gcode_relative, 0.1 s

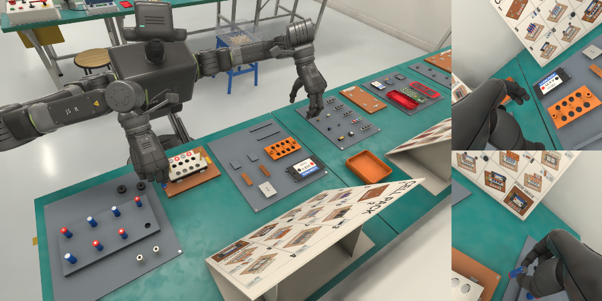R 570 -154 105, 0 0 -100, 100 0 0, 2, tips 15 34 124, 16 58 126, 6 44 64, -10 41 57, -22 40 52. L 553 338 148, 0 0 -100, -100 0 0, 73, tips 15 -3 124, 24 -91 125, 6 -91 125, -10 -41 66, -21 -39 60. Base. Camera 960 -217 639, -55 37 -75, 50 86 5

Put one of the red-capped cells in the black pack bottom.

T1 G91 G1 X-10.6 Y13.6 Z-2.3 A0.0 B0.0 C0.0 S0.0
T2 G91 G1 X0.2 Y0.4 Z-0.4 A0.0 B0.0 C0.0 S73.7
